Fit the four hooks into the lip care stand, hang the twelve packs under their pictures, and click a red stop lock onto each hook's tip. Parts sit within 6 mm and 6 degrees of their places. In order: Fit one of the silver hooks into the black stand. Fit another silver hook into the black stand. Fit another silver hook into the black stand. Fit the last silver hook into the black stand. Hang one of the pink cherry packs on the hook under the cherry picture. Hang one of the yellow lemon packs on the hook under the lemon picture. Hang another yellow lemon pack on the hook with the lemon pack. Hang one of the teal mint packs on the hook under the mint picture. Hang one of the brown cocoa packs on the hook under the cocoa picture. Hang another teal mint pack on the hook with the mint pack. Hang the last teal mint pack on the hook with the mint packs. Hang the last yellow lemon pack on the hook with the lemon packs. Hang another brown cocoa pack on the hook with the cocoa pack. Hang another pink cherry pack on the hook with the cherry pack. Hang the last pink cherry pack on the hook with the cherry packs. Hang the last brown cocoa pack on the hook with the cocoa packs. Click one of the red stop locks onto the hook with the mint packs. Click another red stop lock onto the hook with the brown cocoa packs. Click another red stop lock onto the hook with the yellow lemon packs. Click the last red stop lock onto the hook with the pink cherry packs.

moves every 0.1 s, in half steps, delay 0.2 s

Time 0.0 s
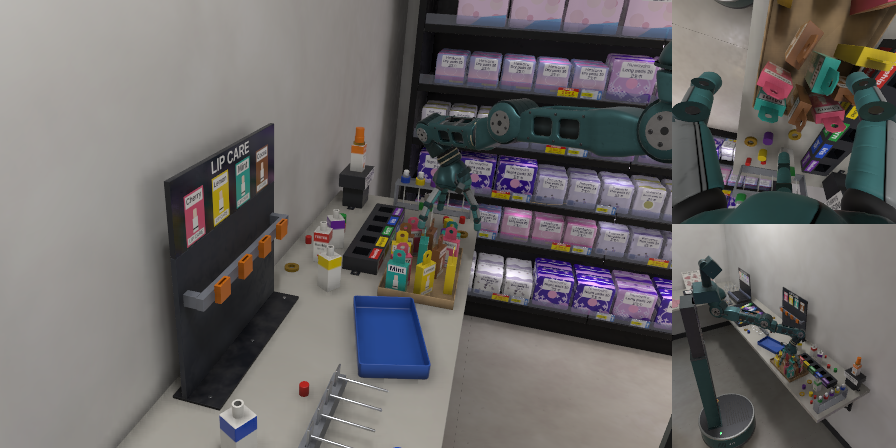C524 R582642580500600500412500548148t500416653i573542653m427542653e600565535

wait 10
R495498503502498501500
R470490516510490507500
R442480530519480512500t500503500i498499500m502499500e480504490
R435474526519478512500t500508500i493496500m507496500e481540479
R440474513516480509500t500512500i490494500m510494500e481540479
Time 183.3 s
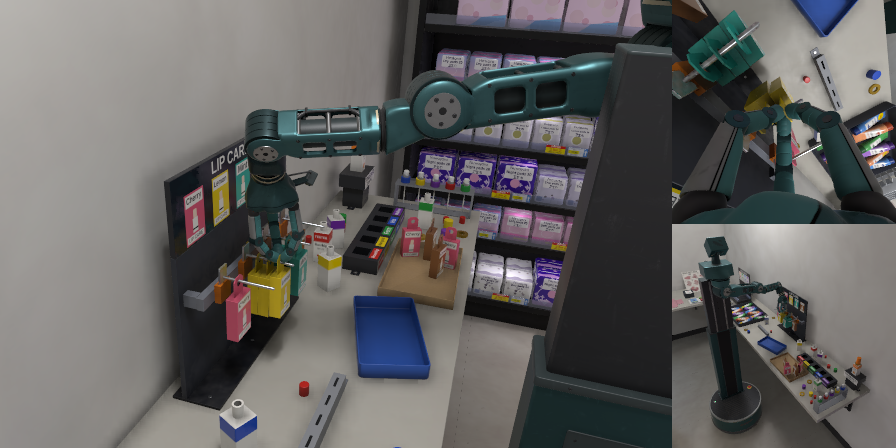C524 R481615466513599496521493402001t500492651i509505653m494504651e542542452

Rt500493502i504502500m493504503
Ri504502500m494503502
Rt500499501i502501501m498501501
hold
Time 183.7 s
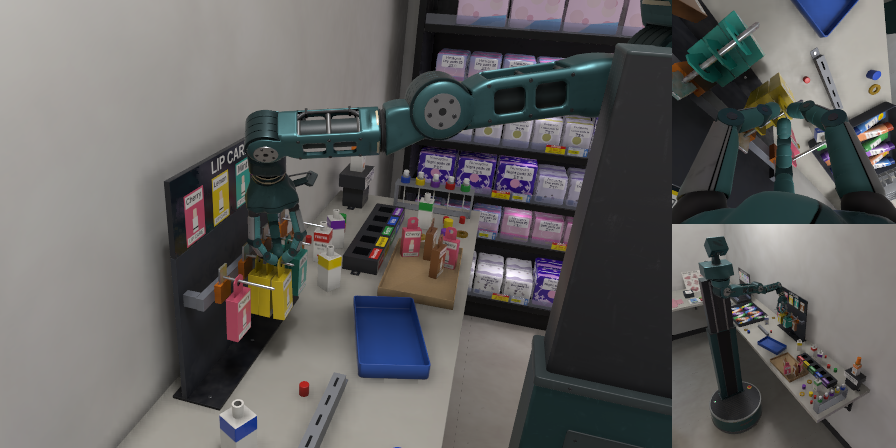C524 R481615466513599496521493402014t500484653i513507652m487508653e542542452

Rt500501499
hold
hold
R500494500e502516501
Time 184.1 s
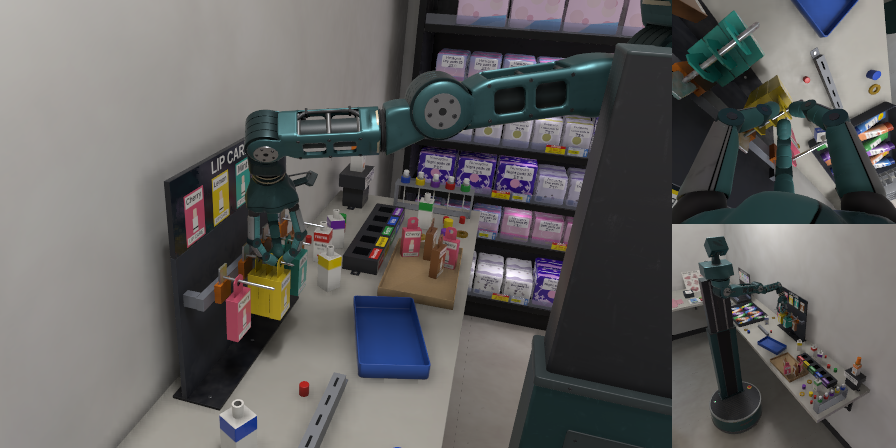C524 R481615466513599496521493402015t500485652i513508653m486508653e542542452

R500486500e508534500
R507478498
R518474495
R536478490
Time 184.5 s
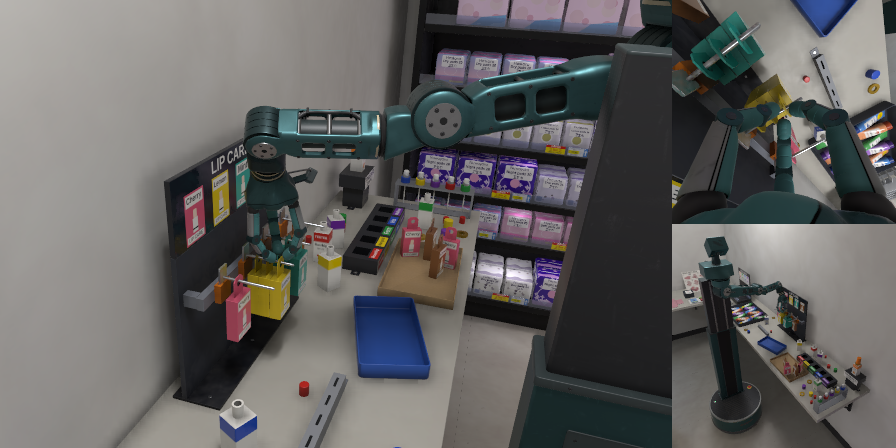C524 R481612466513599496521493402015t500485652i514508653m486508653e544549452

R551484484
R559488487t500497501i502501500m498501500
R565494506502498501500t500495501i504502500m496502500
R573502529504496501500
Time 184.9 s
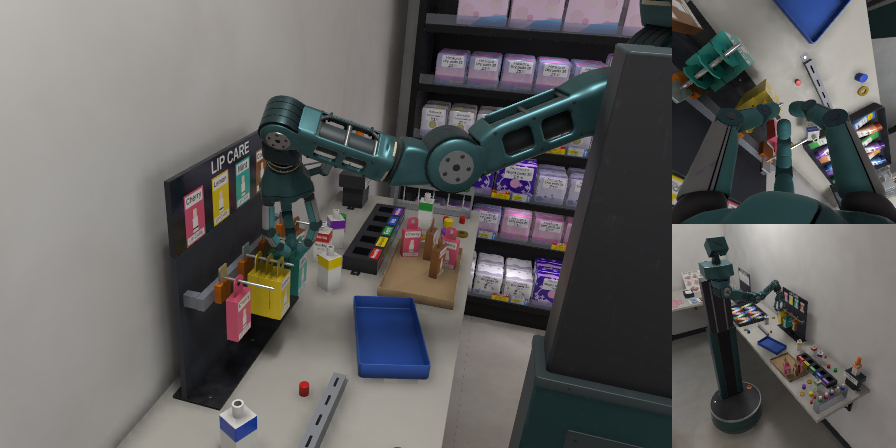C524 R491609463512599496521494402015t500484652i514508653m486508653e552566451

R576510551503496503500t500497500
R575512567505498504500
R574512578505500504500
R573512581503500505500
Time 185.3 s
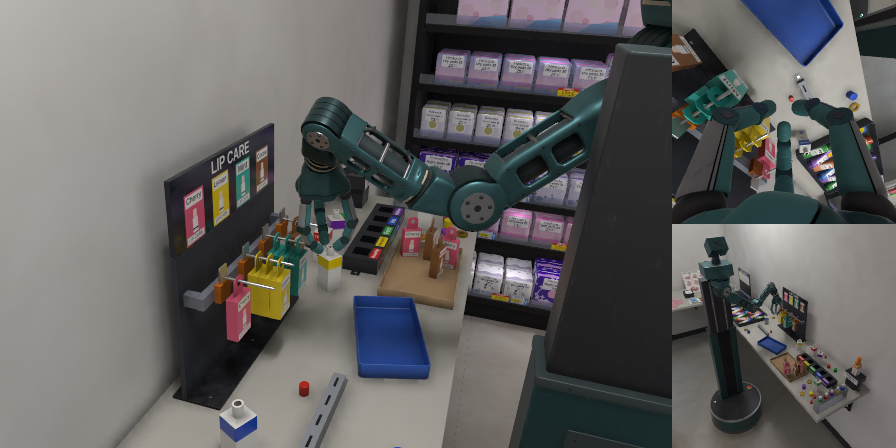C524 R507610473510600499523497403024t500480653i517510653m483510653e564582455

R572512585503502505500
R569510587503504503500
R569510588502506501500
R568510590501506503500
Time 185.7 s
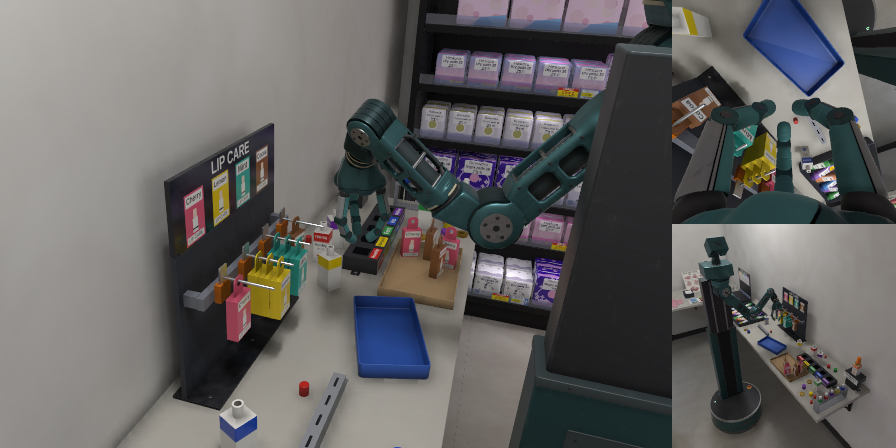C524 R520612488506600501522500403024t500480653i517510653m483510653e573590461

R566510590501508503500
R566510590499510502500
R564510591499510502500
R564512591501510503500
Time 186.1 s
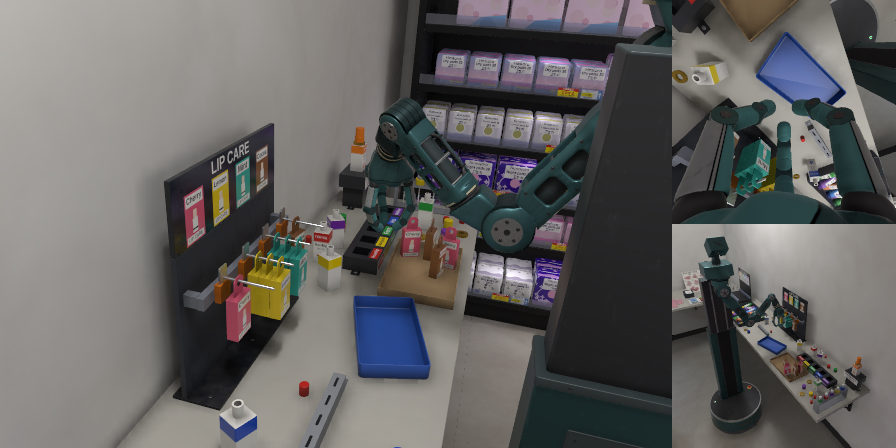C524 R537615510504600501516500401024t500480653i517510653m483510653e586597471

R564512591501510503500
R566514592499510502500
R564516591499510502500
R564518591500510500500
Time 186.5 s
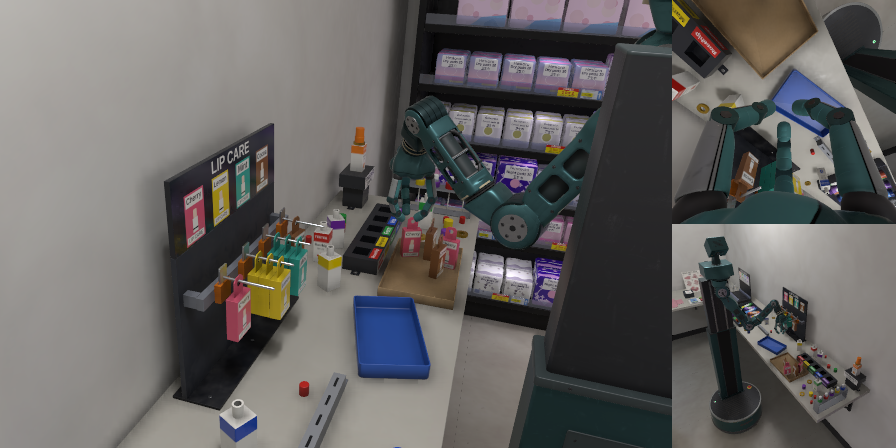C524 R549617527502600500510500400024t500480653i517510653m483510653e591598477

R564520589502510501500
R562524589501510503500
R559530581501508503500
R554532575502508501500
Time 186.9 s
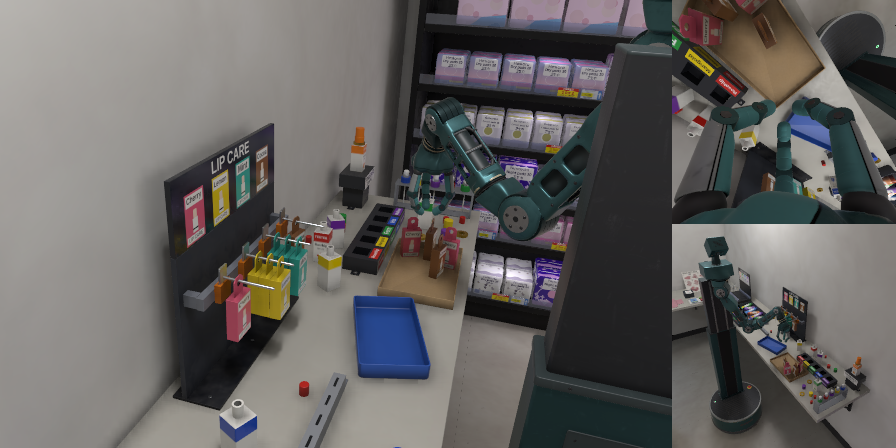C524 R564622548501600499501499400024t500480653i517510653m483510653e599597487

R546536562502506501500
R535542549502504501500
R519548525
R506548506
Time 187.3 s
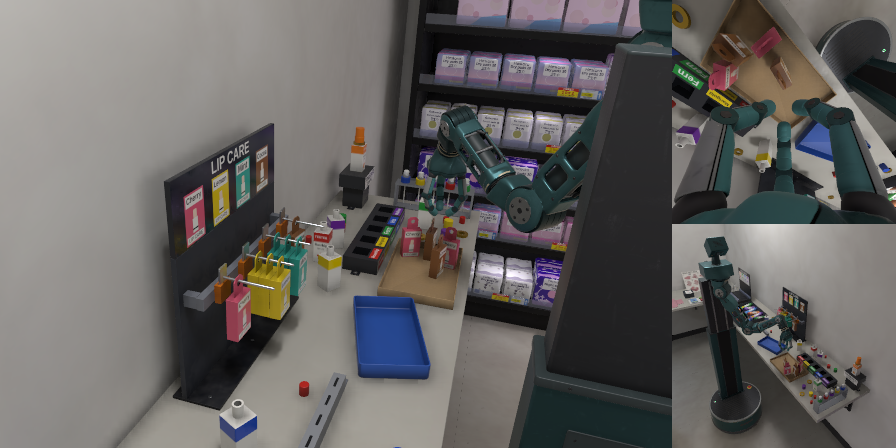C524 R574629561500600499497499400024t500480653i517510653m483510653e603596491

R501540498
R498526499
R498512499
R500504500
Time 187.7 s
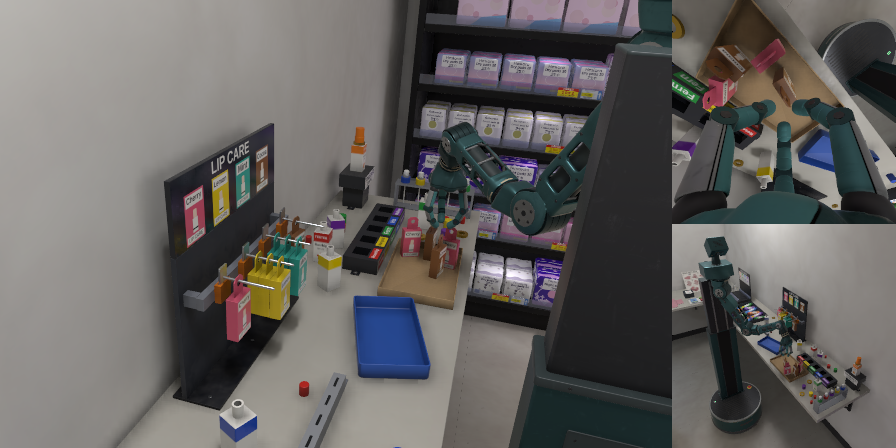C524 R575638563500600500497500400024t500480653i517510653m483510653e605598490

hold
hold
hold
R501512498
R501526498499500502500
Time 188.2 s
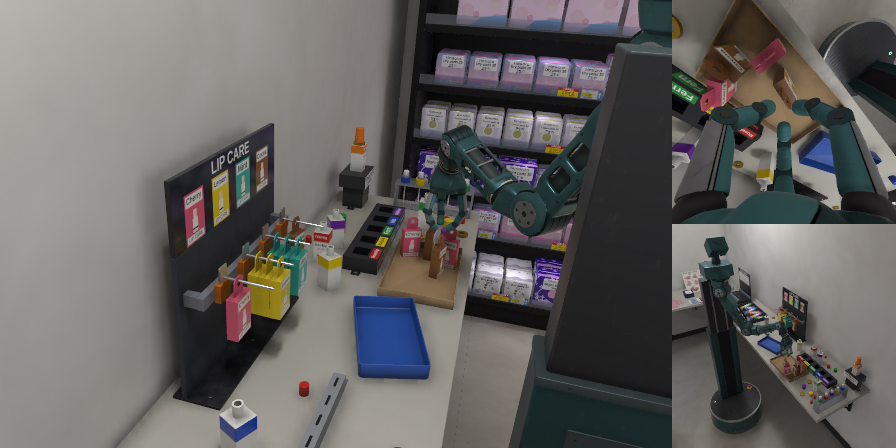C524 R575639563500600500497500400024t500480653i517510653m483510653e605598490

R501532498
R500528500
R500518500
R500510500
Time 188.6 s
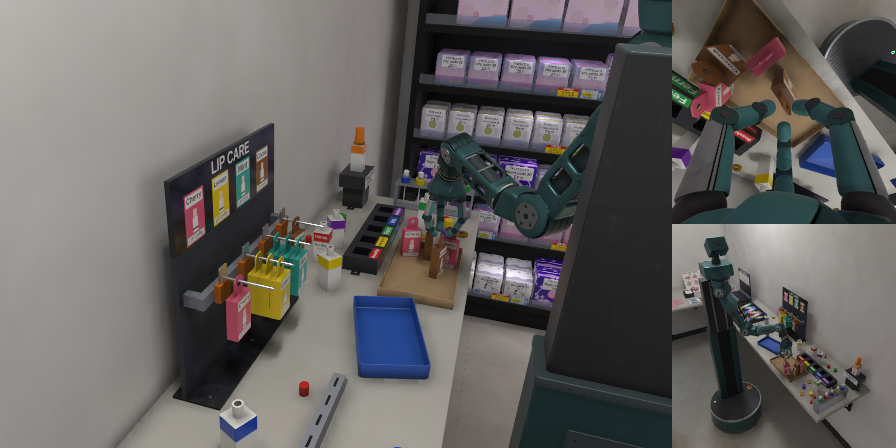C524 R575645563500600500497500400024t500479653i517510653m483510653e606598489

hold
hold
Rt500504500i497498500m503498500
Rt500506500i495497500m505497500
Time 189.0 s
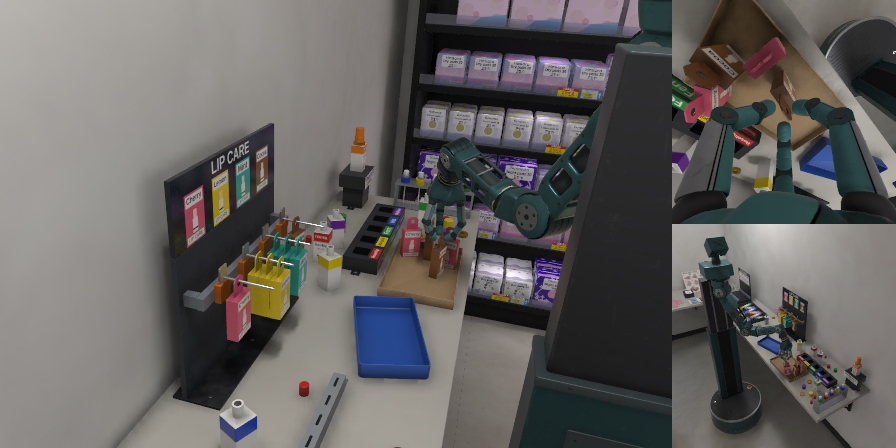C524 R575646563500600500497500400024t500480653i517510653m483510653e606599488

Rt500506500i495497500m505497500
Rt500506500i494497500m505497500
Rt500506500i494497500m505497500
Rt500506499i494497499m505497499
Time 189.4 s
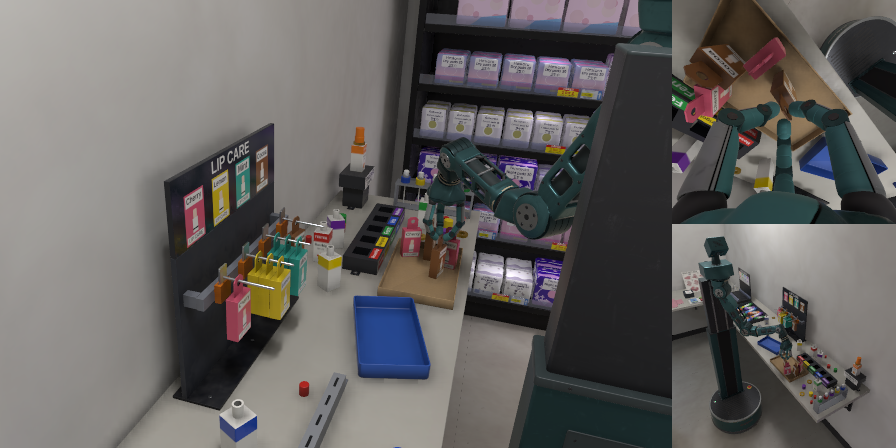C524 R575646563500600500497500400013t500486653i513507653m487507653e606599488

Rt500506499i494497499m506497499
Rt500502499i496498498m503498499
Rt500504498i492495495m506497497
Rt500507496i487493492m509495494
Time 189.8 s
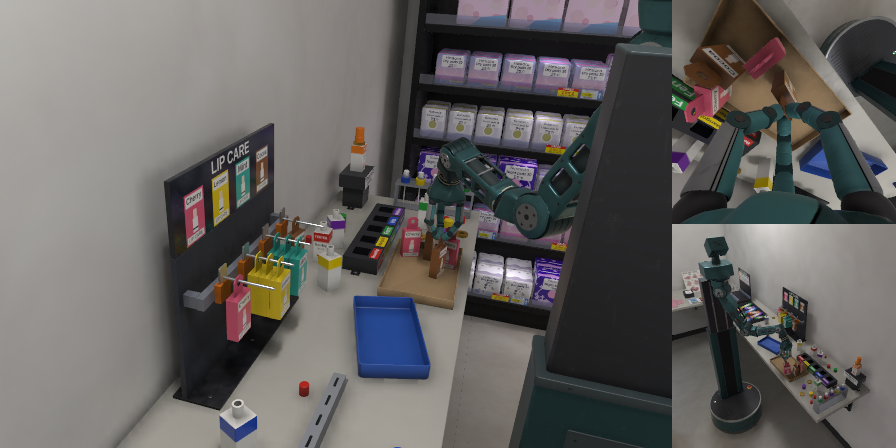C524 R575646563500600500497500400003t500491653i510505654m492505653e606599488

Rt500508495i486492491m511494493
Rm510495494
Rt500507496i487493492
Rm509495495
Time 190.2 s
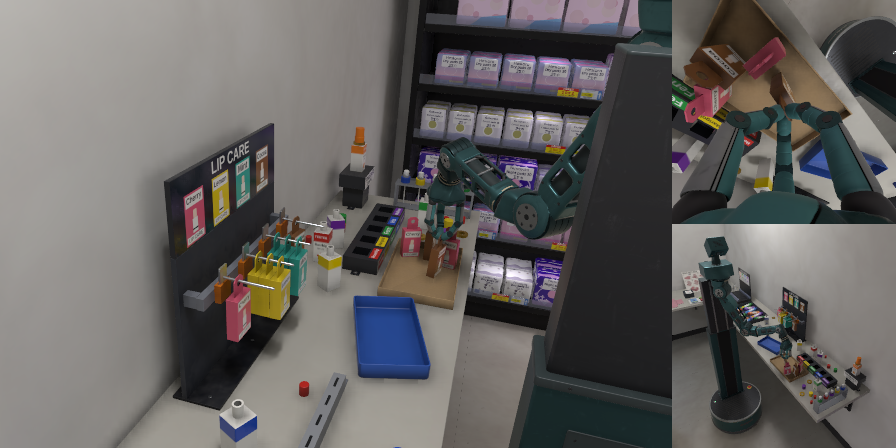C524 R575646563500600500497500400000t500492652i509505653m493504652e606599488

hold
hold
R500492500
R500482500
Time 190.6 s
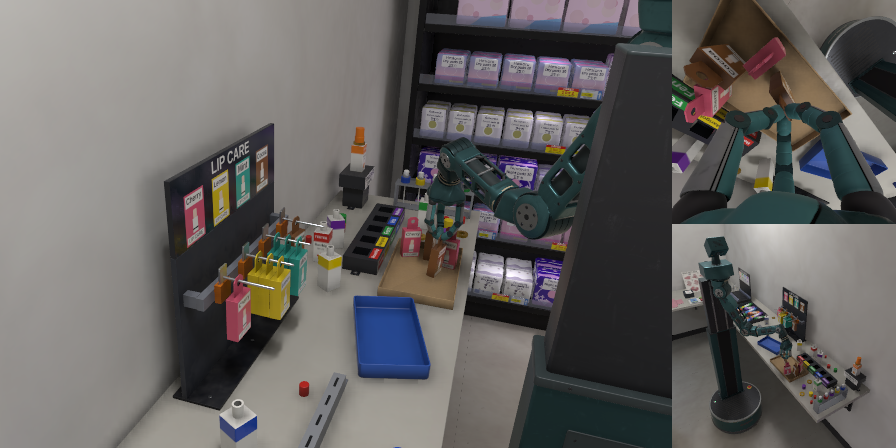C524 R575646563500600500497500400000t500493651i509505653m493504652e606599488

R500470500
R500458500
R500440500
R502424501i487492492m509496495
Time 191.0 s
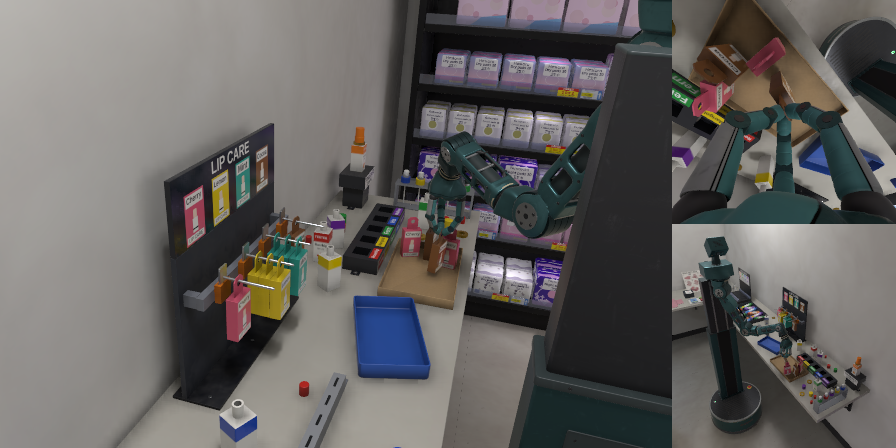C524 R575640563500600500497500400000t500493651i509505653m493504652e606598489

R502414501i487492492m509496495
R498412499i487492492m509496495
R485420487500498500500t501506497i487492492m509496495
R472430470500496500500i487492492m509496495
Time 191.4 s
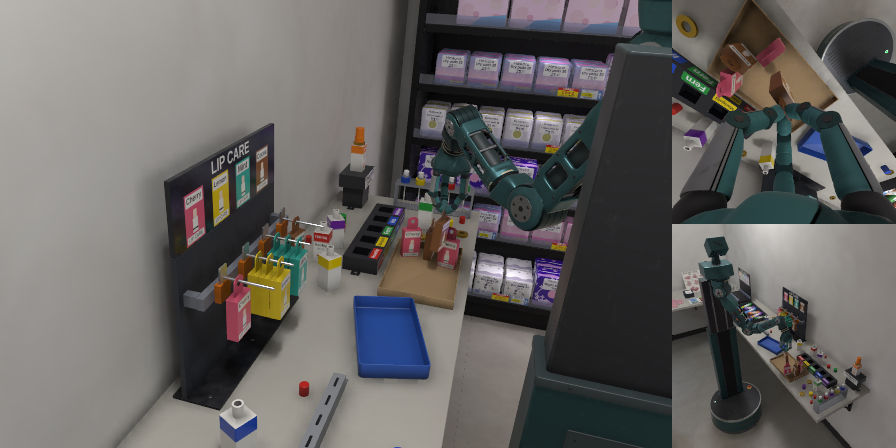C524 R575623563499600500497500400000t500493651i509505653m493504652e603595494

R457446455498494499500i487492492m509497495
R446456445498492499500t501506497i487492492m509497495
R437468434498492499500t501506497i487492492m509497495
R432476429500492500500t501506497i487492492m509497495
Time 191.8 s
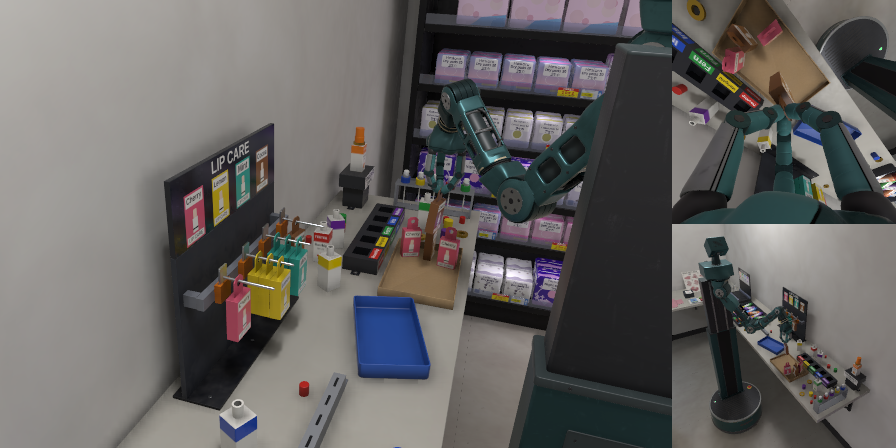C524 R567610554499600500501500400000t500492652i509505653m493504652e597593494

R427484425500492500500t501506497i487491492m509497495
R424490422498490499500t501506497i487491492m509497495
R420498421498490499500t501506497i487491491m509497495
R420504421499490497500t501506497i487491491m509497495
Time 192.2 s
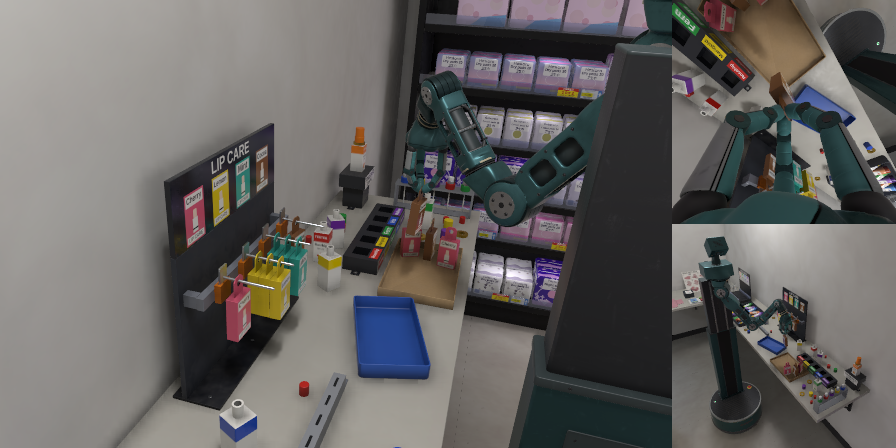C524 R553606541500600500506500400000t500492652i509505653m493504652e591593489

R419508423499490497500t501506497i487491491m509497495
R419510424499490497500t501506497i487491491m509497495
R420516427499490497500t501506497i487491492m509497496
R421518429497490497500t501506497i487491492m509498496
